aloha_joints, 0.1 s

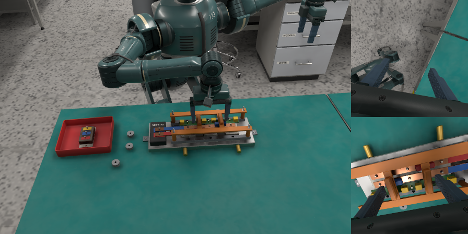R joints 102 41 -91 101 -80 95 86, 460 -170 89, 0 1 -100, -45 -89 -1, 101. L joints 131 70 -100 109 114 -111 110, 362 339 207, 0 -3 -100, 92 -38 1, 80. Torso joints 242. Base. Camera 1084 -616 780, -66 34 -67, 49 87 -4
[2.283, 1.229, -1.747, 1.900, 1.995, -1.940, 1.914, 0.73, 1.772, 0.721, -1.583, 1.756, -1.401, 1.654, 1.509, 0.92, 0.242, 0.000, 0.000, 0.000]

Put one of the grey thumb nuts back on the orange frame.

[2.284, 1.230, -1.747, 1.901, 1.995, -1.940, 1.914, 0.73, 1.800, 0.718, -1.593, 1.750, -1.380, 1.659, 1.506, 0.92, 0.242, 0.000, 0.000, 0.000]
